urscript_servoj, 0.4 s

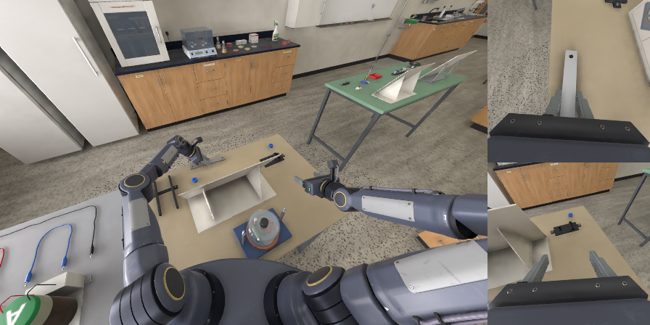R joints 56 13 40 135 -29 -17 166, 465 -255 198, 79 22 -58, 26 -97 0, 80. L joints 30 83 60 36 132 -65 -73, 708 229 19, 22 -53 -82, -92 -39 0, 27. Torso joints 592. Base. Head 1 48. Camera 53 1 744, 67 1 -75, 2 -100 0
servoj([0.9729, 0.2332, 0.6943, 2.3485, -0.5110, -0.2899, 2.9038]) # right
rq_move(69) # right
servoj([0.5283, 1.4568, 1.0430, 0.6283, 2.3084, -1.1424, -1.2720]) # left
rq_move(192) # left
set_torso([0.592])
set_base([0.000, 0.000, 0.0000])
set_head([0.0159, 0.8383])

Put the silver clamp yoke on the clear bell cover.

servoj([0.9742, 0.2325, 0.6951, 2.3497, -0.5120, -0.2909, 2.9045]) # right
servoj([0.5930, 1.2880, 1.0542, 0.9140, 2.3064, -1.0999, -1.0814]) # left
rq_move(222) # left
set_base([0.000, 0.000, -0.0004])
